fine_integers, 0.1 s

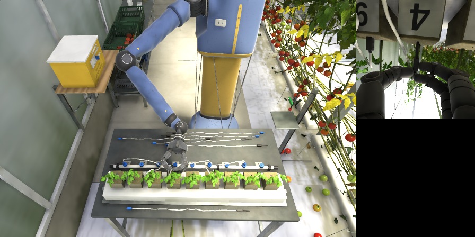R 992 -232 994, 99 -3 -15, 2 100 -5, 4, tips 0 -16 159, 15 15 161, -15 6 161. Base. Camera 1507 -84 2056, -63 -13 -77, -15 99 -4
99169,-23180,99433,-253,17205,-605,416,0,-1605,15865,1517,1474,16085,-1517,649,16083,0,0,0

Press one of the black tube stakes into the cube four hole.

98985,-23254,99286,-119,16897,-464,0,0,-1189,15736,1517,977,15885,-1517,149,15783,3,15,2
